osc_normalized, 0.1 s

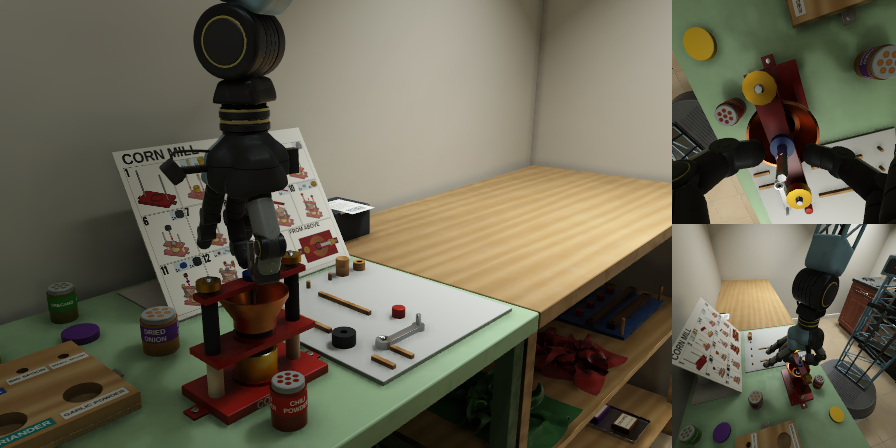R 695 -82 159, 0 0 -100, 75 -67 0, 37, tips 0 -31 158, 30 122 159, 0 29 160, -30 124 157. Camera 320 546 431, 37 -89 -28, -92 -38 -1

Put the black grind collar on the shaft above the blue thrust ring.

[0.000, 0.000, 0.025, 0.000, 0.000, 0.000, 0.52, 0.000, 0.000, 0.000, 0.000, 0.000, 0.000, 0.000, 0.000, 0.000, 0.000, 0.000, 0.000]
